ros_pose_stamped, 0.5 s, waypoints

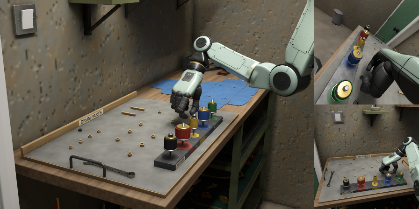R 514 51 46, 0 0 -100, 1 100 0, 10, tips 22 35 129, 23 77 131, 8 52 89, -13 48 79. Base. Camera -164 1154 514, 57 -76 -31, -80 -60 1
pose: {position: {x: 0.5136, y: 0.0508, z: 0.0464}, orientation: {x: 0.007, y: 1.000, z: -0.001, w: 0.000}}
gripper: {position: 0.0102}
thumb: {thumb_x: 0.0218, thumb_y: 0.0353, thumb_z: 0.1286}
index: {index_x: 0.0233, index_y: 0.0767, index_z: 0.1310}
middle: {middle_x: 0.0082, middle_y: 0.0523, middle_z: 0.0891}
ring: {ring_x: -0.0132, ring_y: 0.0485, ring_z: 0.0792}
base: {forward: 0.0000, left: 0.0000, turn_left: 0.000}

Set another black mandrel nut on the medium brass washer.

pose: {position: {x: 0.5145, y: 0.0516, z: 0.0107}, orientation: {x: 0.014, y: 1.000, z: -0.001, w: 0.000}}
thumb: {thumb_x: 0.0218, thumb_y: 0.0351, thumb_z: 0.1286}
index: {index_x: 0.0231, index_y: 0.0763, index_z: 0.1310}
middle: {middle_x: 0.0082, middle_y: 0.0524, middle_z: 0.0888}
ring: {ring_x: -0.0132, ring_y: 0.0488, ring_z: 0.0788}
